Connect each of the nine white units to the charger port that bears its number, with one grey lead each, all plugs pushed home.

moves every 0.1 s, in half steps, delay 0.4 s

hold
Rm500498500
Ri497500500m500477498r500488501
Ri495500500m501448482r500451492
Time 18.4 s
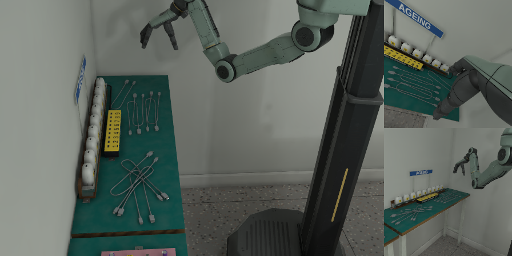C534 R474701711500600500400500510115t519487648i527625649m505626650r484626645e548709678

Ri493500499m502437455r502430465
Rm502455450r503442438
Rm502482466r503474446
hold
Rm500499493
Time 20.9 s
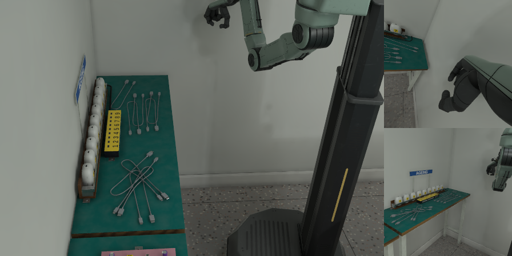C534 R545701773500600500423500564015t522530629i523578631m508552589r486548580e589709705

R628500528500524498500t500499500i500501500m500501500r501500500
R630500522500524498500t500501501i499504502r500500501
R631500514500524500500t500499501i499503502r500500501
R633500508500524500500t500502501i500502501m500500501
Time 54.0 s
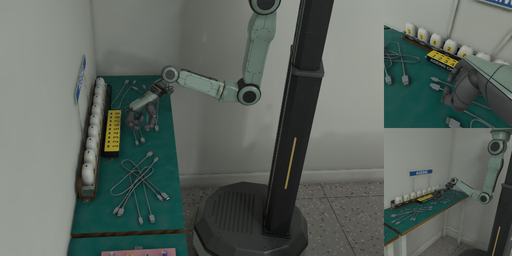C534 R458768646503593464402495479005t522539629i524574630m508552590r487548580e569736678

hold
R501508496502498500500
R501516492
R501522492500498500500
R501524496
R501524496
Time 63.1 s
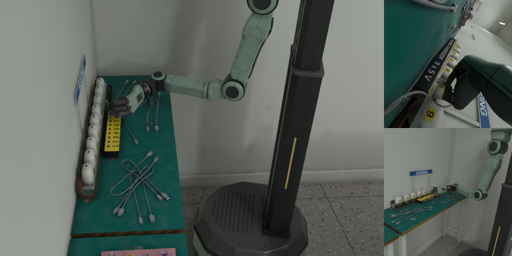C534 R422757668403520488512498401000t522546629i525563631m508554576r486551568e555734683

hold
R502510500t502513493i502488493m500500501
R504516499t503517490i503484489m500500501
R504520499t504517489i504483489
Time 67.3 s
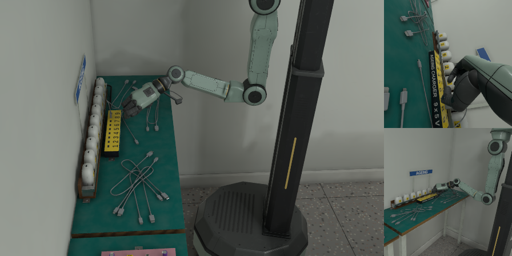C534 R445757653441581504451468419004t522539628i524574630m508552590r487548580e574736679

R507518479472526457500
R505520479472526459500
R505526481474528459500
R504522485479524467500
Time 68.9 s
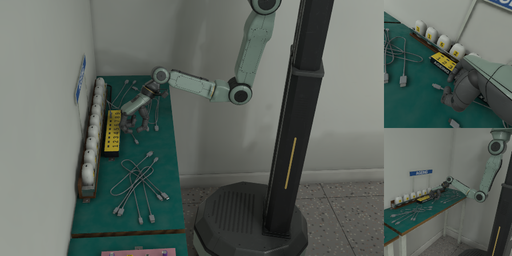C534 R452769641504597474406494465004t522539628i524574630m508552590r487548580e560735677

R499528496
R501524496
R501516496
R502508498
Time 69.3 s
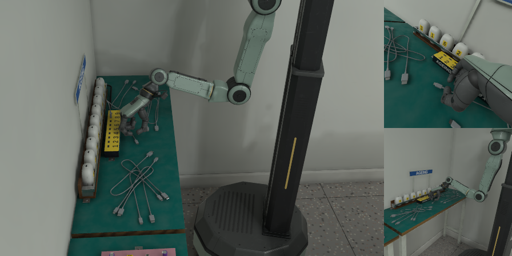C534 R451773640506597475408495460004t522539628i524574630m508552590r487548580e558735677

hold
hold
Rt500503500i500497500
Rt500504500i500495500
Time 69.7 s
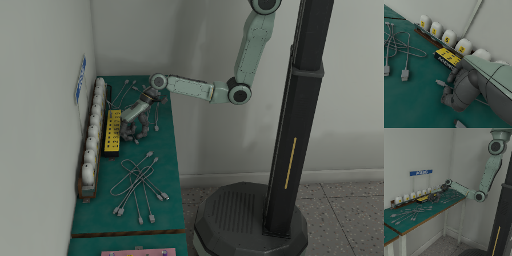C534 R452776640506596474408495460004t522539628i524574630m508552590r487548580e559735677

Rt500504500
Rt500503500i501495500
Rt500503500i501495500
Rt500503500i501495500
Rt500503500i500496500
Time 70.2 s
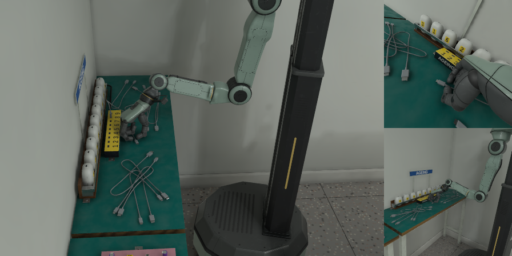C534 R452776640506597474408495460000t522542628i524570630m508552590r487548580e559735677

Rt500504500
R500498500t500499500i500499500
R500494500t501502498i501496498m500500499r500500499
R498486502t501506497i501493496m500500496r500500496
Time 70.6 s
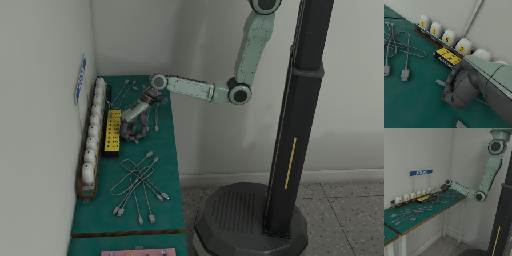C534 R452776640506597474408495460000t522545628i525564631m508552590r487548580e559735677

R499480506t501509496i502491495
R499478508m500500496r500500496
R499478506m500500496r500500497
R499482504m500500496r500500497
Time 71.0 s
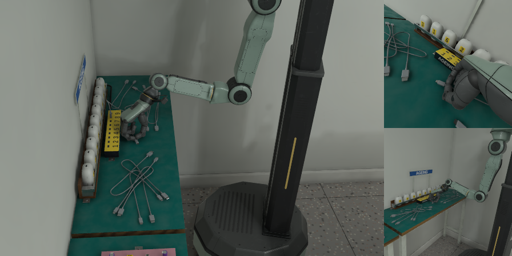C534 R452774640506597474408495460000t522546628i525563631m508552588r487548578e559735677

R498488502t501508496m500500496r500501497
R498494502t501508497i500493496m500500496r500501497
Rm500500496r500501497
Rm500500497r500501497
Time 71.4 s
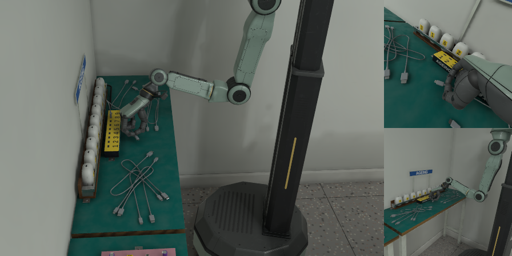C534 R451770641506596474408495461000t522548628i527561630m508552583r487548574e558735678

Rt502508496m500501498r500501497
Rm500501498r500501498
Rt501506497i500494496m500501498r500501498
Rt501503499i500497498m500500497r500501498
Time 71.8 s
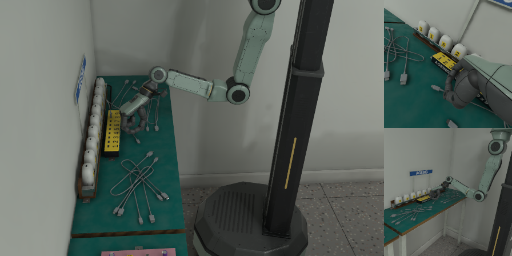C534 R451769642506596474408495461000t522549628i526561630m508552578r487549570e558735678

Rt501499499i500501499m500499502r500499501
Rt501493500i500508500m500500506r500497507
Rt500490500i498512500m500499513r500498509
Rm500500511r500499507
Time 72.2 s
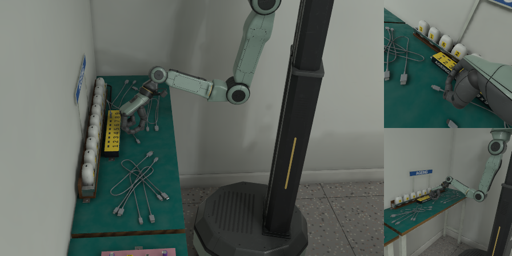C534 R451769642506597474408495460000t521549628i525562631m508554575r486551567e558735678

Rr500500507
Rt500499501m500500503
R502498500
R502496500500498500500m500500501
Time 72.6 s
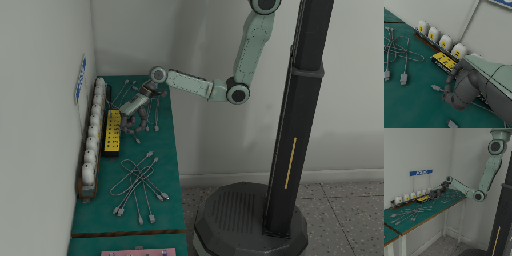C534 R451769642506597474408495460002t522541628i525572630m508552585r487548575e558735678

hold
hold
hold
hold
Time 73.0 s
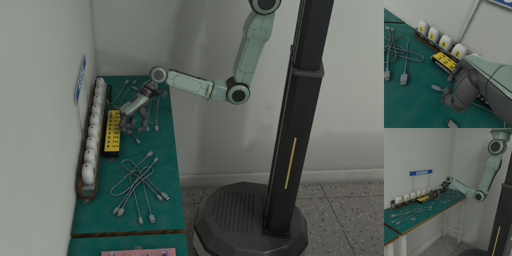C534 R451769642506597475409495460005t522539629i524575631m508552589r487548580e558735678

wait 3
R504508499500504500500
R508518499500508500500
R508526497
R504528497
R502524498500502500500
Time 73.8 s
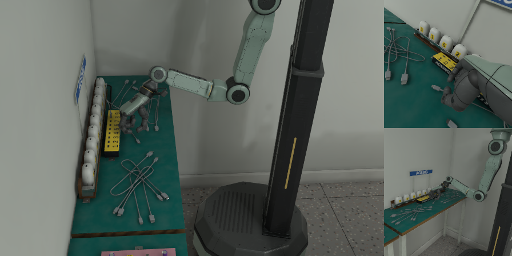C534 R452769642506596474408495461005t522539629i524575631m508552590r487548580e558735678

R501518496
hold
hold
Rt501501500i500499500
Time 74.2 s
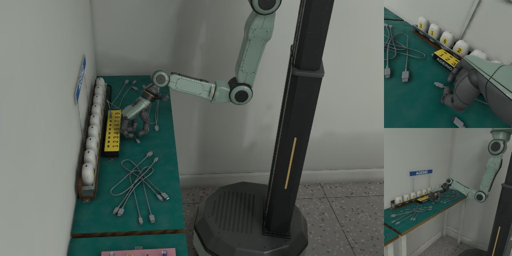C534 R453774641505596474407495463005t522539629i524575631m508552590r487548580e561735678

Rt500504500i500496500
Rt500504500
Rt500504500i500496500
Rt500503500i500496500
Rt500503500i500496500
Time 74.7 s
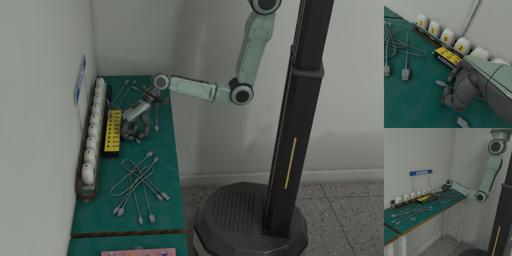C534 R453776641505596474407495464005t522539629i524574631m508552590r487548580e561735678

Rt500503500i500496500
Rt500504500i500496500
Rt500504500i500496500
R500496502t500504500
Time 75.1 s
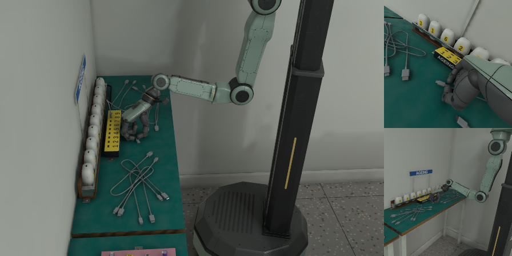C534 R453776641505596474407495464000t522544629i524569631m508552590r487548580e561735678

R500490502t500501498i500498498r500500499
R499482504t501504497i501495496m500500497r500500497
R497478506t502507495i502492494m500499496r500500496
R499478508t501505497i501494497m500500496r500500496
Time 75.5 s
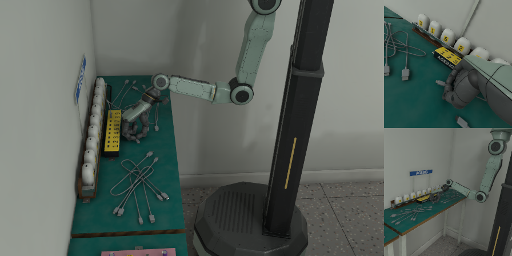C534 R453776641505596474407495464000t522548629i525565632m508552590r487548580e561735678

R499480506t501503498i501496498m500500496r500500496
R499486504t500503498m500500496r500500497
R500492502m500500496r500500497
R500494500m500500496r500501497
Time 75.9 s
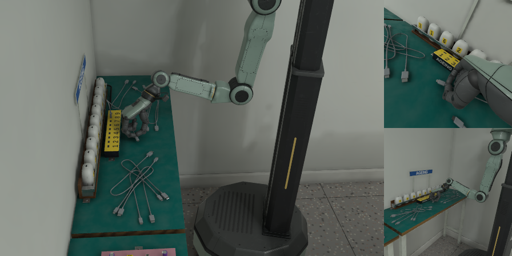C534 R453771642505596474407495464000t522548628i525565631m508552586r487548576e560735678

hold
Rm500501497r500501497
hold
R498498500500498502500
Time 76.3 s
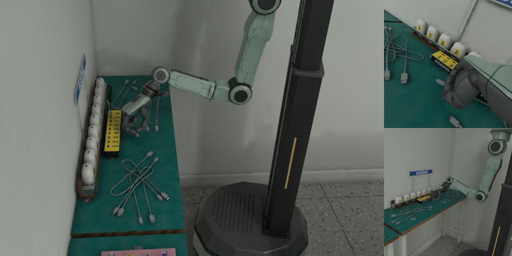C534 R453769643505596474407495464000t522547628i525565631m508552581r487548572e560735678

R498490500505496507500m500501499r500502499
R494478499510492515500
R485464496518484526500
R475452497525480535500
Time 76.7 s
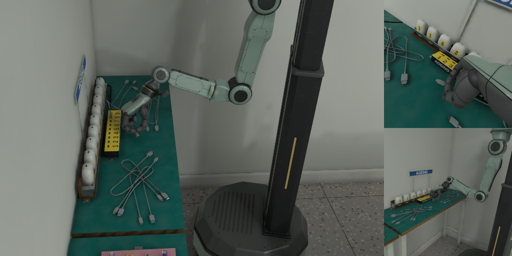C534 R452769642505597474407495463000t522547628i525565631m508553578r487550569e560735678

R467450498528478539500
R462454499528478539500t500504498i500496498m500500499
R458456500528478539500t501505497i501495497r500500499
R458458500528478539500t501506497i501494497
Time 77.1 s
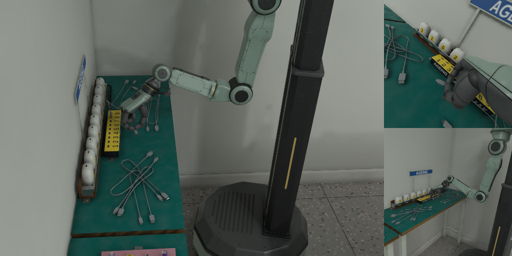C534 R449763643492598485412486454000t522547628i525565631m508554577r487551568e560735677

R456460500528478539500t501507496i501493496
R456462500528478539500t501508496
R456466500528478539500i501492496
R456470500528478541500i502492496
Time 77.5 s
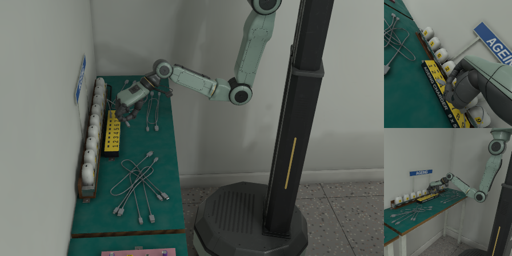C534 R438751643460592504431473433000t522547628i525565631m508554576r487552568e559735676

R456474502528478541500
R456476502528478539500
R458482504525478537500
R462488503525478535500t501509495i501491495
